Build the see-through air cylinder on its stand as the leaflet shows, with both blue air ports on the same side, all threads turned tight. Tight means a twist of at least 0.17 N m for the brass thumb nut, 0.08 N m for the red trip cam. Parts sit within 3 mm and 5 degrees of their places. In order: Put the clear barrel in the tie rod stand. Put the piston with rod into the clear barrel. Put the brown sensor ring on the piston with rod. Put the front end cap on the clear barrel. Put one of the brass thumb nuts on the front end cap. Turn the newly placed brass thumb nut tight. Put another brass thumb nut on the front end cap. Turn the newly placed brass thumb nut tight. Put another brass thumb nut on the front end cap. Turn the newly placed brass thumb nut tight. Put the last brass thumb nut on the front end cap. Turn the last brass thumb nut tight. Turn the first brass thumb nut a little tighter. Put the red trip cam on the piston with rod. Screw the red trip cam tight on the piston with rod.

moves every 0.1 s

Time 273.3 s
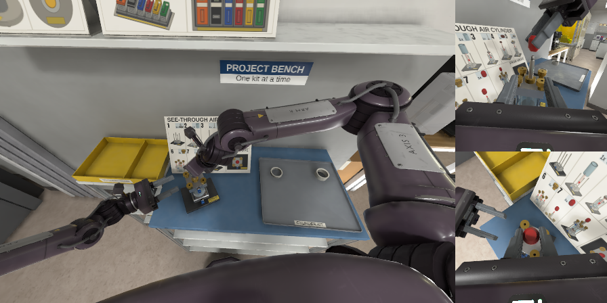C550 R467617331450579536558499582027e576546315 L452629320586503551551499414045e372567237

R492499496e492501502
R499499498500499501500
hold
R502500499
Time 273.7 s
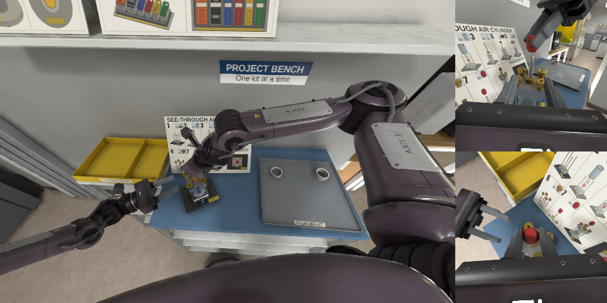C550 R465617331449578535557500582027e574547316 L452629320586503551551500414045e372567237

hold
R502503499
R502506499
R503506499
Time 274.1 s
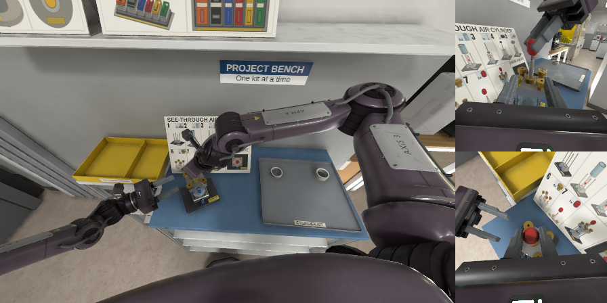C550 R466619330449579535557500582027e574548316 L452629320586503551551500414045e372567237

R502505499
R501505499
R501505499
hold
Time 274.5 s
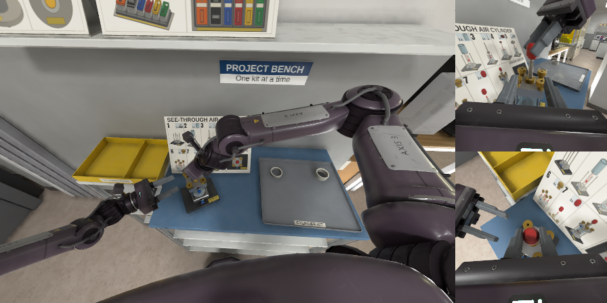C550 R466620331449578535557500582027e574549316 L452629321586503551551500414045e372567237

hold
hold
R501499500500500500500
hold
hold
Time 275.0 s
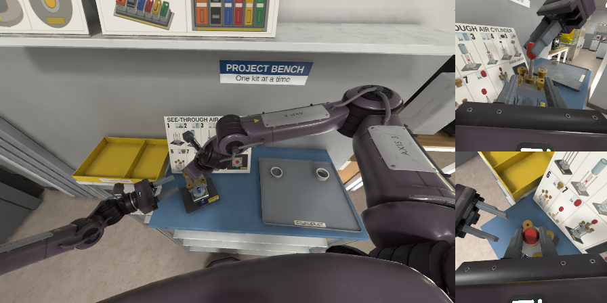C550 R466620331449578535557500582027e574549316 L452629321586503551551499414045e372567237

hold
R501500499501500500510 L509499503500501500487
R501500499500500500507 L517499508
R502501499499500498500 L523500512
R502502499497500495500 L524500513
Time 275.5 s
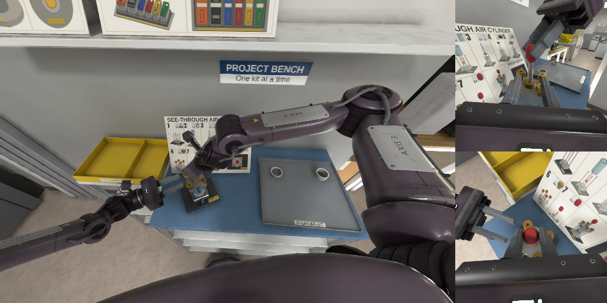C550 R466620331450579535557500582027e573549316 L458629324587503550550499413032e373569242

R502503498495500492500 L521499511
R501500498493500489500 L517499508
R502499498492500487500 L515499507
R503499497491500486500 L515499507
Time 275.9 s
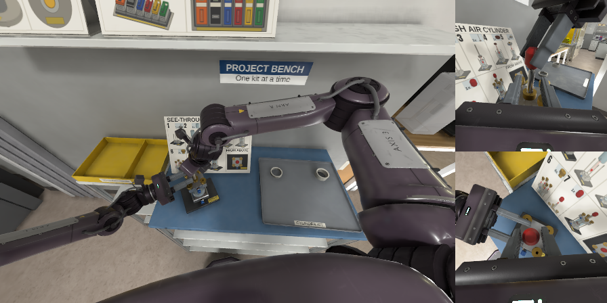C550 R466621330463589526557500582034e564545317 L466629328587503550550499413032e376571247

R503499498491501486500 L515499506
R503500498491501486500 L513499505500500501468
R503500498490500486500e467486497 L508500503
R503499498491500487500e465481494
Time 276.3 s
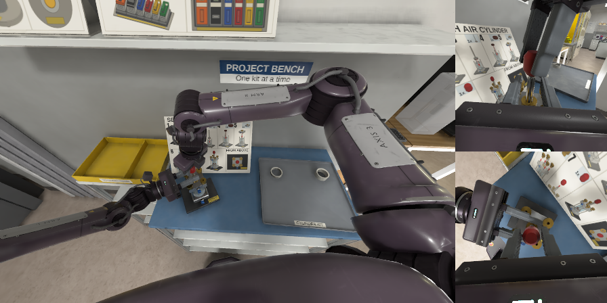C550 R467622329483598512557500582034e551540317 L471629331587504550550500413032e377573251

R502499498492500488500e467481492 L501499499
R503499498493500489500e469485491
R503498499495500492500e476489492
R502499499497500496500
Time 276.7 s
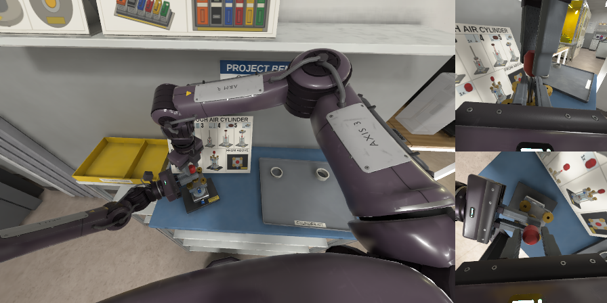C550 R467621329499600501557500582034e539533314 L471629331587503550550500413011e378573251

R502499499
hold
hold
hold
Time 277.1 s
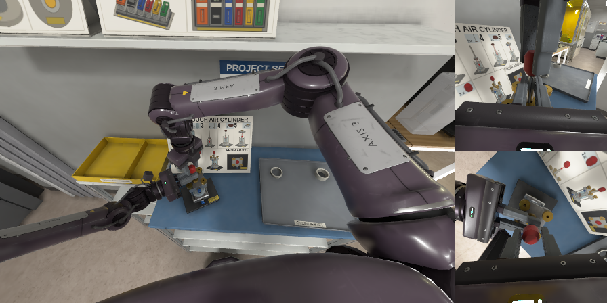C550 R467621329500600500557500582034e538532313 L471629331587504550550500413011e377573251

hold
hold
R502500499
R503500499
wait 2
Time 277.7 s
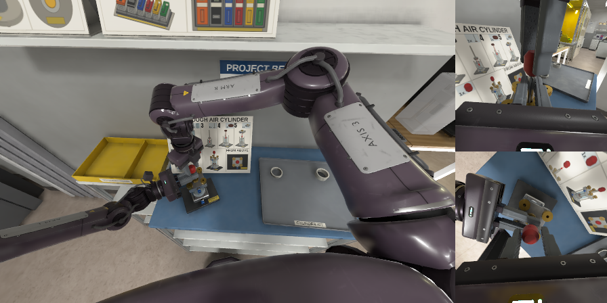C550 R468622329500600500557500582034e538533314 L471629331587504550550500413011e378573251

hold
R501499499500500499500e494495497
R501499498500497499500e493490495
R501499498500480500500e494487494
R501499499500462500500
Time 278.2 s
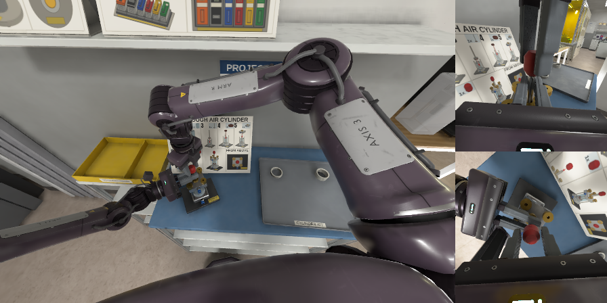C550 R468622329501600500546500589034e536528312 L471629331587504550550500413011e378573251

R502498499500455500500
R502499499500454500500
R501500499500453500500
R501499499499453500500
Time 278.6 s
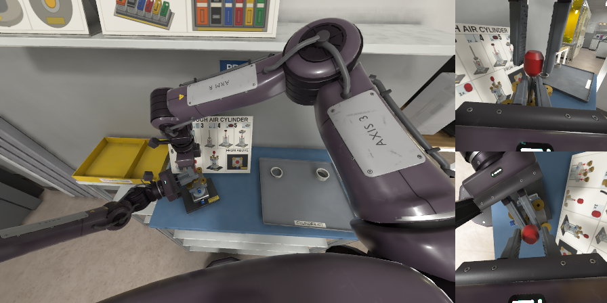C550 R467622329500600501477500597034e535523309 L471629331587504550550500413011e378573251

R502499499499454500500
R502499499500454500466
R502499499500453500500
R501499499500456500500
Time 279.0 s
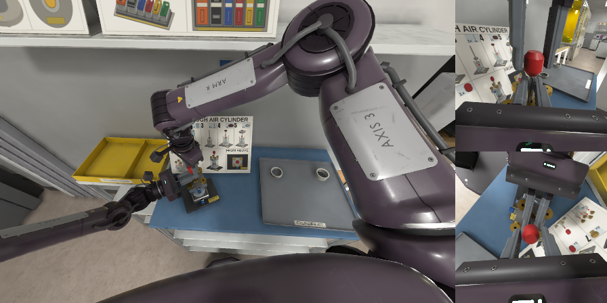C550 R468621329501600500419500559034e533518306 L471629331587504550550500413011e378573251

R501499499500473500500
hold
hold
hold
hold
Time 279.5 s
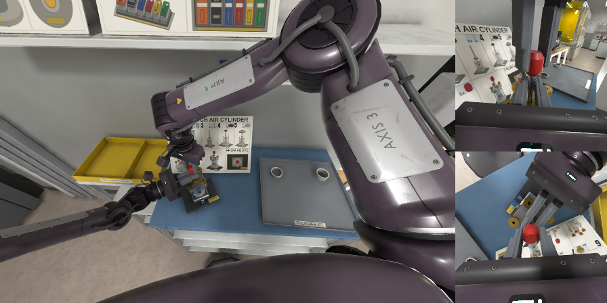C550 R468621329501600500407501538027e532516304 L471629331587504550550500413011e378573251

hold
R501499499500522500500
R501499499500544501500
R502500499500552501500
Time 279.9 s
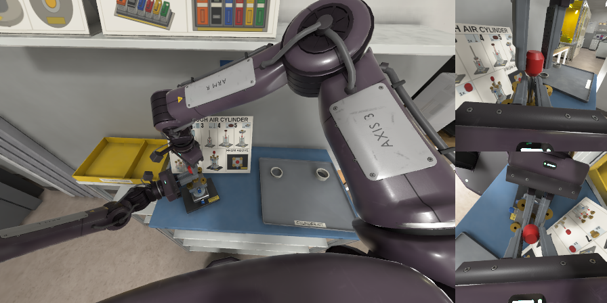C550 R468621329501600500432500573027e533519307 L471629331587504550550500413011e378573251

R502499499501553500500
R501499499501553500500
R501500499501552501500
R501499499501552501500
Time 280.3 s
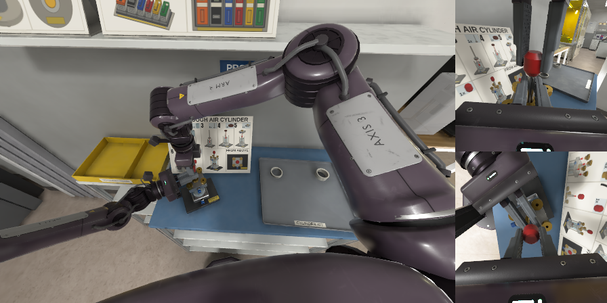C550 R468621329501600500505500600027e535525310 L471629331587503550550500413011e378573251

R501499499501553501500
R501500499501553500500e499507502
R501500499501553500500e497500499
R501499499501552500500e498499499
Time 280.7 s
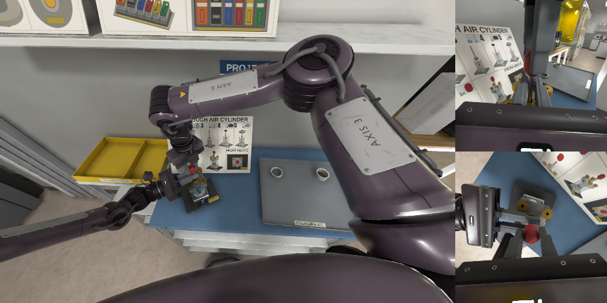C550 R467621329500600499576500565027e536528312 L471629331587503550550500413011e378573251

R502499499501552500500e498499499
R502500500501553500500e498501500
R502499500501553500500e497502500
R502499499501553500500e496500499
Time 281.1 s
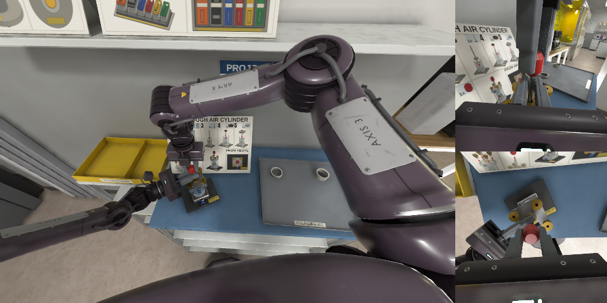C550 R468622329500600499600500490027e537528312 L471629331587504550550500413011e378573251

R502499499501553500500e496501499
R502499499501552499500e496501499
R502499499501552499500e496503500
R502500500501553500500e495500499
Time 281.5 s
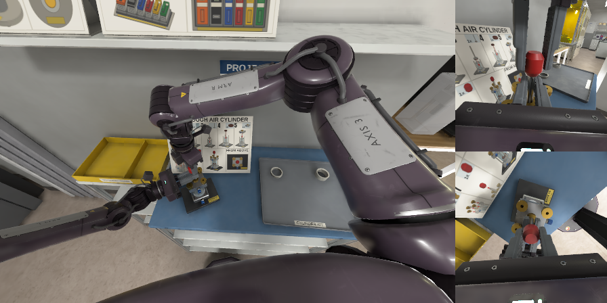C550 R468622329500600500562500422027e537529312 L471629331587504550550500413011e378573251

R502500500500553500500e496500499
R502500499500553500500e497502500
R502500499501553500500e497500499
R502500499501552500500e497500499
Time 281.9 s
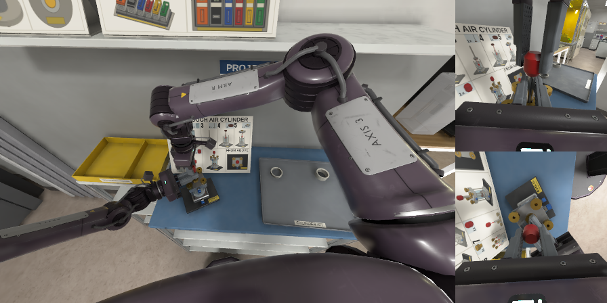C550 R467622329500600500486500401027e537528312 L471629331587504550550500413011e378573251

R502500499501552500500e497502500
R502500499500553500500e497505501
R502500499500549500510e497502500
R502499499501530500507
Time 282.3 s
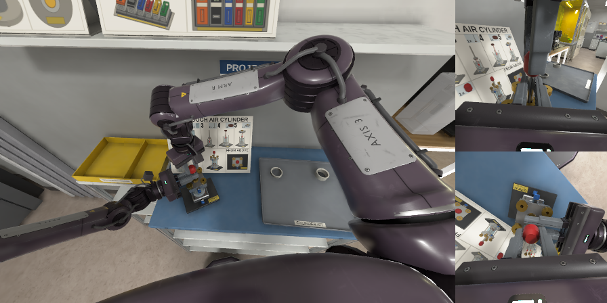C550 R468622329500600500424500436027e537529312 L471629331587504550550500413011e378573251

R501499499501511500500
R501499499500502500500
R501500498500496500500
R502500498500477500500
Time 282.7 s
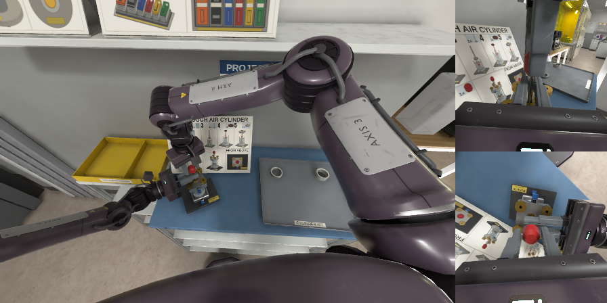C550 R468622329500600500425500434034e537529312 L471629331587504550550500413011e378573251

R501499499500457500500e494489494
R501499499500449500500
R501499499500448500500
R502499499500447500500e492486491
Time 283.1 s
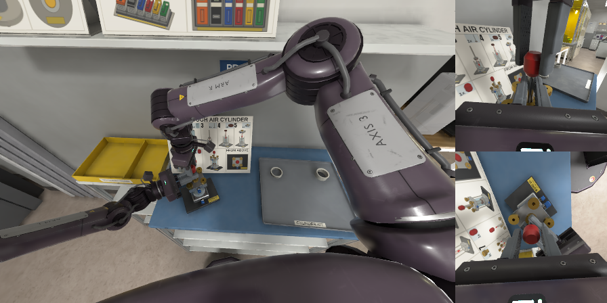C550 R467622329500600500492500400034e535524310 L471629331587504550550500413011e378573251

R502499499500447500500
R502499499500448500500
R502499499500448500500e490487490
R502499499500447500500
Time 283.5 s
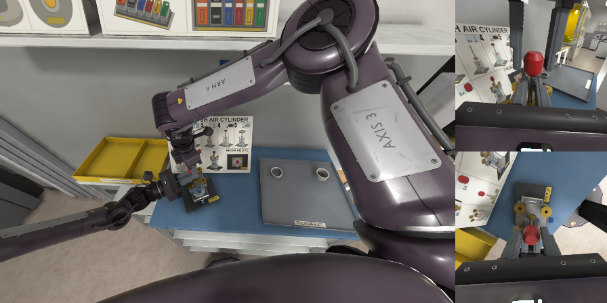C550 R468622329500600500567500426034e532517305 L471629331587504550550500413011e378573251

R501499499500447500500e493493493
R501499499500448500500e496500498
R501499499500448500500e497501499
R501499499500447500500e497501499
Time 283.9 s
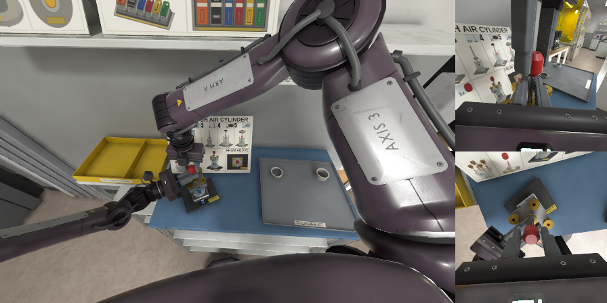C550 R467622329500600500600500497034e531514303 L471629331587504550550500413011e378573251

R502499499500447500500e498501500
R502499499500448500500e498502501
R502499499500448500500e499504502
R501500499499447500500e498503501
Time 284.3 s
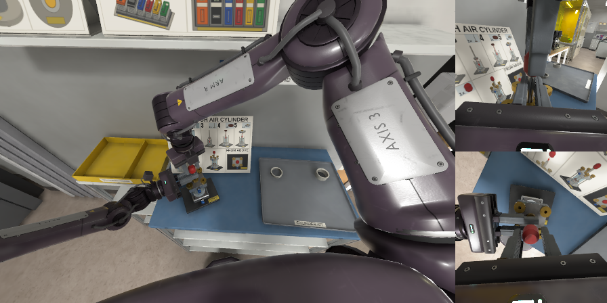C550 R468622329500600500572500570034e531514303 L471629331587504550550500413011e378573251

R501500499499447500500e497502500
R501499499500448500500e498502500
R501499499500448500500e498503501
R502499499500447500500e498501500
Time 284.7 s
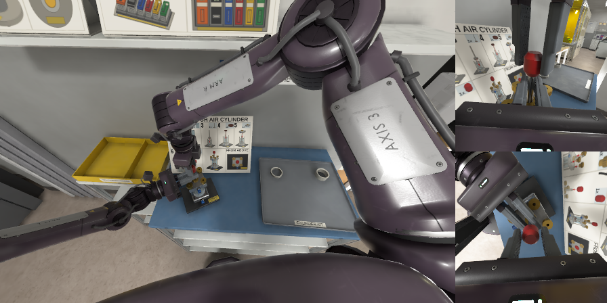C550 R467622329501600500500500600034e531514303 L471629331587504550550500413011e378573251

R502499499500447500500e497500499
R502499499500447500500e498501500
R501499499500447500466e499504502
R501500499499448500500e498504502
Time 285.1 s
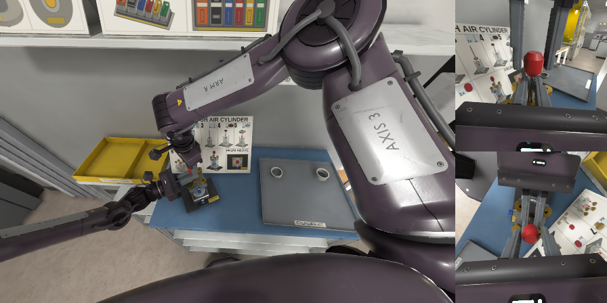C550 R467622329500600500427500569034e531514303 L471629331587504550550500413011e378573251

R502500499499451500500e497501499
R502499499500470500500
R501499498501490500500
R501499498
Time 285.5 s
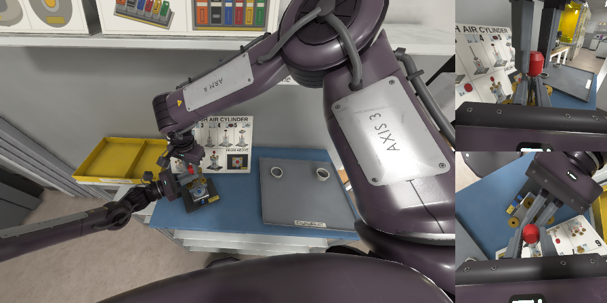C550 R468622329500600500407500538027e530513302 L471629331587503550550500413011e377573251

R501499498500500500500 L501499499
hold
hold
R502499499500522500500
R501499499500545500500
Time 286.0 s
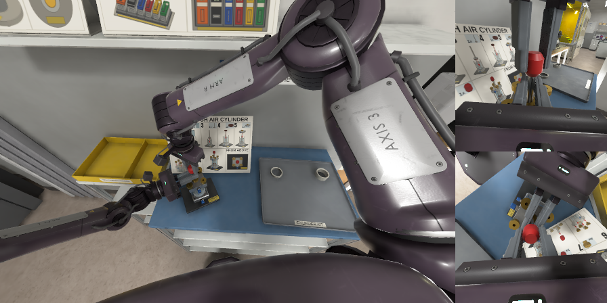C550 R468622329501600500419501558027e531514303 L471629331587503550550500413011e378573251

R501499499500552501500
R501499499501552501500
R501499499501552500500
R501499499501553500500
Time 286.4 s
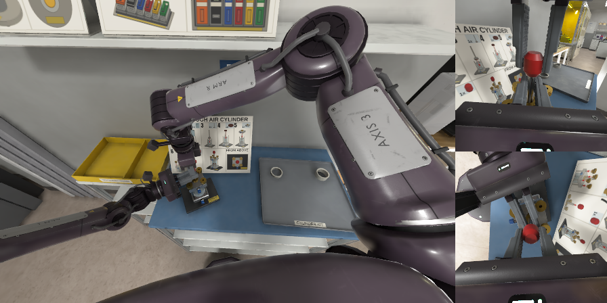C550 R468622329501600500485500599027e533521308 L471629331587503550550500413011e377573250

R501499499501553501500
R501499499501553501500
R501499500501553501500
R501499500501552500500e501510504
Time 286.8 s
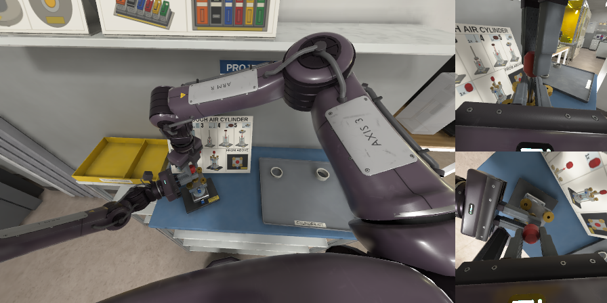C550 R468622329500600499561500579027e536528312 L471629331587504550550500413011e377573250

R501499500501552500500e498504501
R501499500501553500500e498501500
R502499500501553500500e498502500
R502499500501552500500e498500499
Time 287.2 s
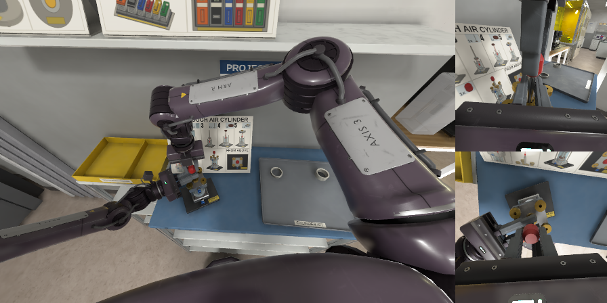C550 R467622329500600499599500510027e537529312 L471629331587504550550500413011e378573251

R502499500501552500500e497500499
R502499500501553500500e496499499
R502499500501553499500e496499499
R502499500501552499500e496503500
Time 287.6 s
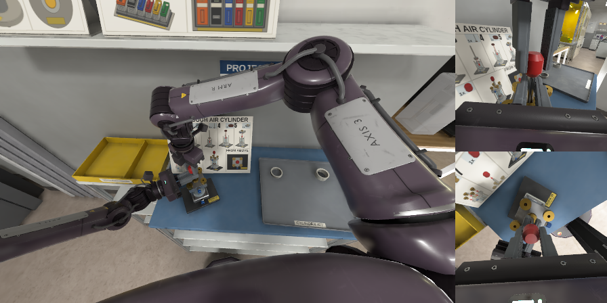C550 R467622329500600499577500436027e537529312 L471629331587504550550499413011e378573251

R503499500501553499500e497500499
R503499500501553500500e497500499
R503499500501553500500e497500499
R503499499500553499500e496498498
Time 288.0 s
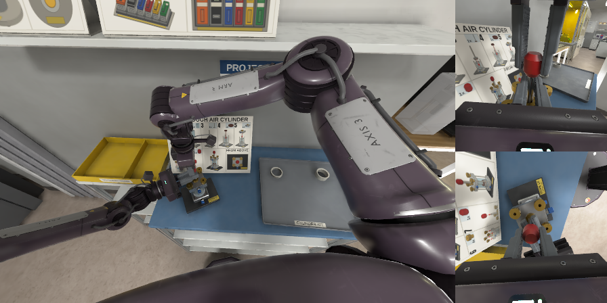C550 R467622329500600500506500400027e537529312 L471629331587504550550500413011e378573251

R502499499500552499500e496501499
R502499499501552499500e496500499
R503499499501553500500e498504501
R503499499500549500510
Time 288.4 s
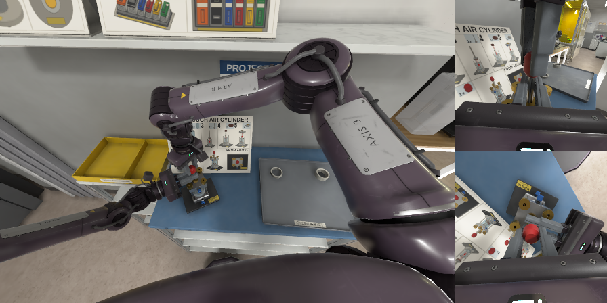C550 R467622329500600500433500426027e537529312 L471629331587504550550500413011e378573251

R503499499500530500507
R502499499500510500500
hold
hold
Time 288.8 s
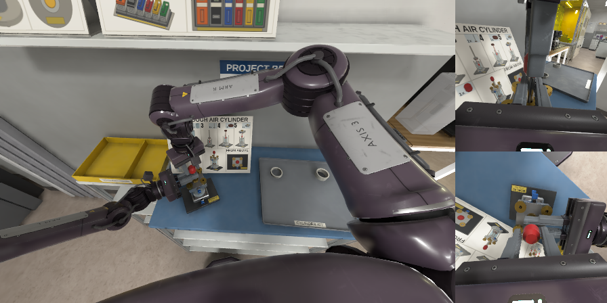C550 R468622329500600500421500439034e537532313 L471629331587504550550500413011e377573251

hold
R501499498500496500500
R501499499500478500500e495492496
R501499499500458500500
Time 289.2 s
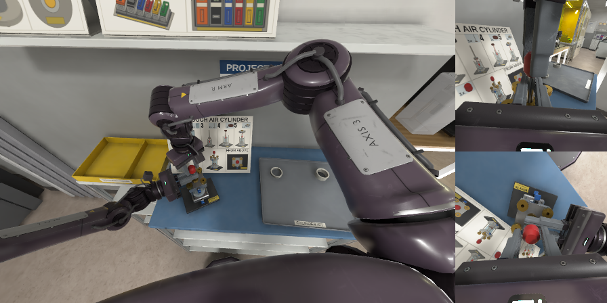C550 R467622329500600500437500422034e537530312 L471629331587504550550500413011e377573251

R502499499500449500500
R502500499500447500500
R502499499500447500500e493486492
R501499499500448500500
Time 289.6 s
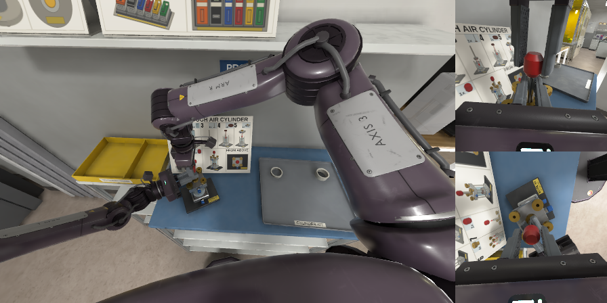C550 R468622329500600500513500401034e535524310 L471629331587504550550500413011e377573251

R501499499500448500500
R502499499500447500500e491486491
R502499499500447500500
R501499499500448500500
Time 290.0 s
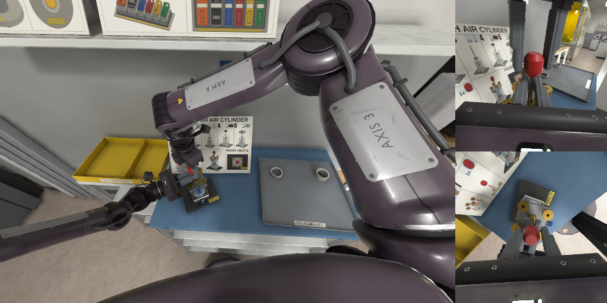C550 R468622329501600500580500441034e532518306 L471630331587504550550500413011e378573251

R501499498500448500500
R502499499500447500500e495495494
R502499499500447500500e497501499
R501499499499448500500e498503501
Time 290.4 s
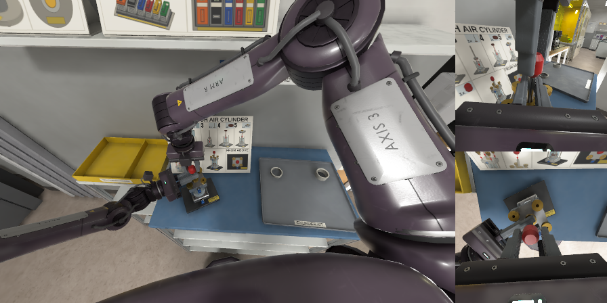C550 R468622329501600500599499517034e531514303 L471629331587504550550500413011e378573251

R501499499499448500500e498502501
R502499499500447500500e498501500
R501499499500447500500e498501499
R501499499500448500500e498502500
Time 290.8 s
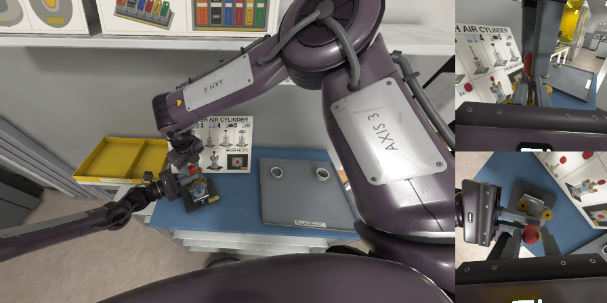C550 R468622329501600500556500583034e531514303 L471629331587504550550500413011e378573251

R501499499500448500500e498502500
R502499499500447500500e498500499
R502499499499447500500e498502501
R501499499499447500500e498503502
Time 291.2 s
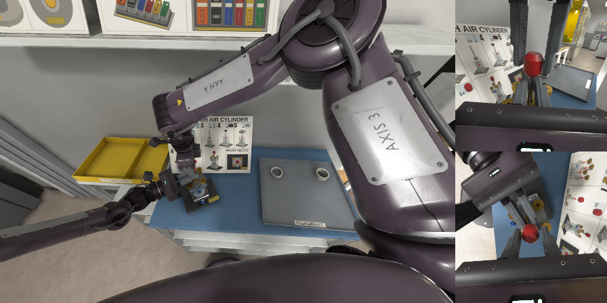C550 R468622329501600500479500598034e531514303 L471629331587504550550500413011e378573251

R501500499500448500500e498503501
R502499499500448500466e497501499
R502499499500447500500e498501500
R501499499500451500500
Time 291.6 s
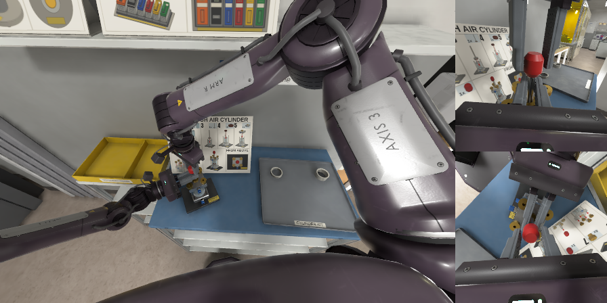C550 R468622329500600500415500553034e531514303 L471629331587504550550500413011e378573251

R501499498500470500500
R501499498500490500500
hold
hold
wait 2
